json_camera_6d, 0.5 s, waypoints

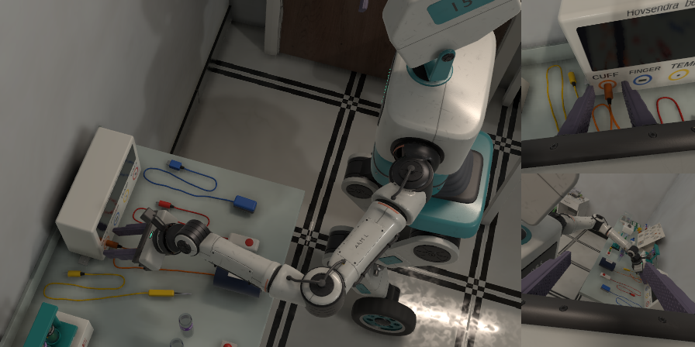R 155 -378 1702, -19 97 -14, -95 -21 -21, 128. L -340 162 1855, -76 10 64, 28 -84 46, 48. Base. Camera 1779, 3 -47 -88
{"right": {"position": [0.155, -0.378, 1.702], "rotation": [0.239, -0.098, -0.966, -0.953, -0.213, -0.214], "gripper": 0.128}, "left": {"position": [-0.340, 0.162, 1.855], "rotation": [-0.588, -0.527, -0.614, 0.278, -0.844, 0.458], "gripper": 0.048}, "base": [0.000, 0.000, 0.000]}

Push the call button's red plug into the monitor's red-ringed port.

{"right": {"position": [0.155, -0.378, 1.702], "rotation": [0.238, -0.098, -0.966, -0.953, -0.213, -0.214], "gripper": 0.128}, "left": {"position": [-0.315, 0.133, 1.835], "rotation": [-0.587, -0.526, -0.615, 0.279, -0.845, 0.457], "gripper": 0.048}, "base": [0.000, 0.000, 0.000]}
